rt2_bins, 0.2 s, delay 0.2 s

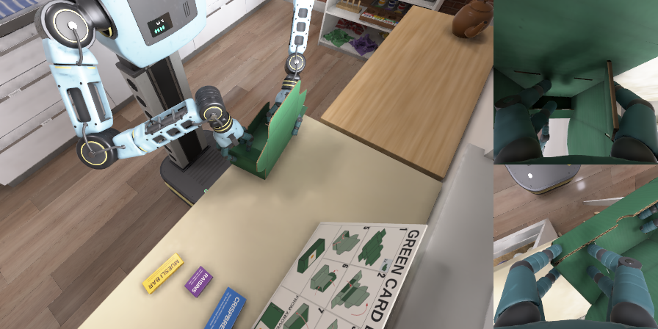R 390 -78 807, 15 20 -97, 33 91 24, 35, tips 19 -27 131, 19 24 131, -19 24 131, -19 -29 131. L 439 101 768, 29 -70 -65, 92 39 -1, 75, tips 19 49 131, 19 -42 130, -19 -38 131, -19 44 131. Base. Camera 718 -396 1443, -36 39 -85, 78 62 -5

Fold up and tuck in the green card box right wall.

0 129 127 120 131 138 127 197 128 128 128 128 128 128 128 128 128 128 128 128 128 128 128 128 128 128 87 128 129 128 128 127 128 128 128 128 128 129 129 128 128 128
